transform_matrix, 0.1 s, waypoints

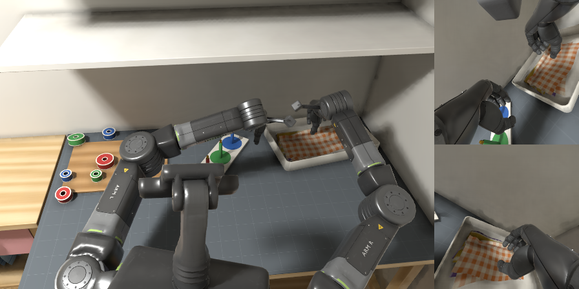R 768 -246 113, 14 2 -99, 98 13 14, 30, tips 15 24 124, 21 69 125, 4 69 125, -13 70 122, -28 72 109. L 685 -74 113, 14 0 -99, -99 1 -14, 30, tips 15 -24 125, 21 -69 125, 4 -69 125, -13 -70 122, -28 -72 109. Base. Camera -198 -105 855, 73 14 -67, 19 -98 1
right matrix: -0.133 0.982 0.135 0.768 0.991 0.132 0.015 -0.246 -0.003 0.136 -0.991 0.113; gripper: 0.030; thumb: 0.015 0.024 0.124; index: 0.021 0.069 0.125; middle: 0.004 0.069 0.125; ring: -0.013 0.070 0.122; little: -0.028 0.072 0.109
left matrix: -0.012 -0.990 0.139 0.685 -1.000 0.012 -0.002 -0.074 0.000 -0.139 -0.990 0.113; gripper: 0.030; thumb: 0.015 -0.024 0.125; index: 0.021 -0.069 0.125; middle: 0.004 -0.069 0.125; ring: -0.013 -0.070 0.122; little: -0.028 -0.072 0.109
base: 0.000 0.000 0.000

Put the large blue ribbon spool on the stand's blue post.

right matrix: -0.132 0.981 0.144 0.768 0.991 0.130 0.021 -0.246 0.002 0.145 -0.989 0.113; index: 0.021 0.070 0.125; middle: 0.004 0.070 0.125; little: -0.028 0.071 0.110
left matrix: -0.003 -0.990 0.142 0.684 -1.000 0.002 -0.004 -0.074 0.003 -0.142 -0.990 0.113; gripper: 0.034; thumb: 0.015 -0.021 0.125; index: 0.021 -0.074 0.126; middle: 0.004 -0.071 0.126; ring: -0.013 -0.069 0.121; little: -0.028 -0.071 0.109
